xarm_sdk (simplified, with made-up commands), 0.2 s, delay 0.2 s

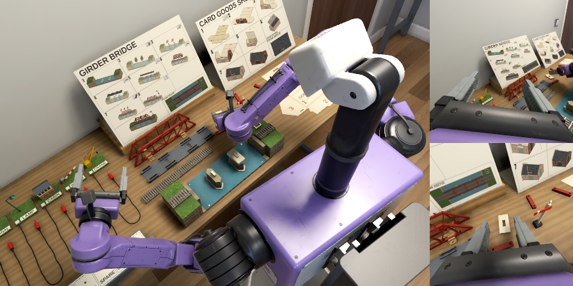R 572 -58 73, 80 -19 -56, -23 -97 0, 52. L 429 382 283, 90 -43 -9, -43 -83 -36, 94. Base. Camera -116 315 964, 53 -25 -81, -54 -84 -9
right.set_servo_cartesian([572.4, -57.9, 73.0, -179.8, -55.6, -13.3])
right.set_gripper_position(469)
left.set_servo_cartesian([428.5, 382.2, 282.7, -104.6, -68.1, -101.8])
left.set_gripper_position(850)
base.move(0.0, 0.0, 0.0)

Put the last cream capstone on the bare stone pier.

right.set_servo_cartesian([582.6, -60.5, 65.9, -179.8, -55.7, -13.8])
left.set_servo_cartesian([428.1, 382.2, 282.9, -104.4, -68.1, -102.0])
